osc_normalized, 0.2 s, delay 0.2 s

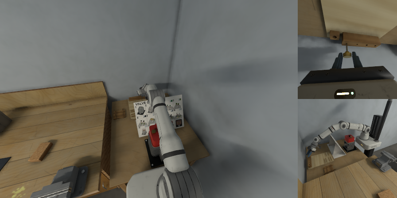R 936 35 97, 65 23 -72, -35 94 -1, 30. Base. Camera 7 132 785, 75 -16 -64, -21 -98 0

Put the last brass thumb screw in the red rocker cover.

[-0.002, 0.001, 0.002, 0.007, -0.002, 0.000, 0.99, 0.000, 0.000, 0.000]
